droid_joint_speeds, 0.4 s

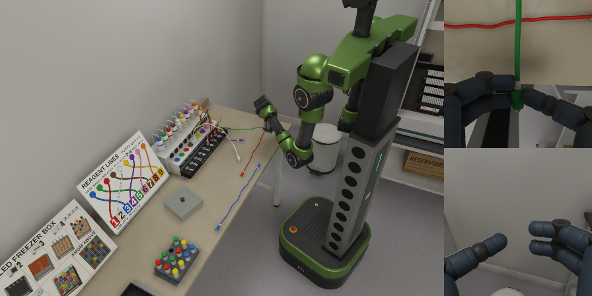R joints 75 -16 106 83 -58 3, 329 -639 930, 53 -84 -6, -84 -54 8, 22, tips 0 -20 130, 12 19 131, -12 19 131. L joints -16 0 118 37 -97 132, 423 43 886, -8 -3 -100, 22 -98 1, 5, tips 0 11 125, 12 -10 129, -12 -11 130. Torso joints 616. Base. Camera -507 1256 2121, 56 -49 -67, -71 -70 -7

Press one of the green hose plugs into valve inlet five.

[0.00, 0.00, 0.00, 0.00, 0.00, 0.00, 0.82, 0.000, 0.000, 0.000, 0.000, 0.000, 0.000, 0.000, 0.000, 0.000, -0.17, 0.01, 0.29, 0.24, 0.05, -0.69, 1.00, 0.000, 0.000, 0.000, 0.000, 0.000, 0.000, 0.000, 0.000, 0.000, 0.000, 0.000, 0.000, 0.000]
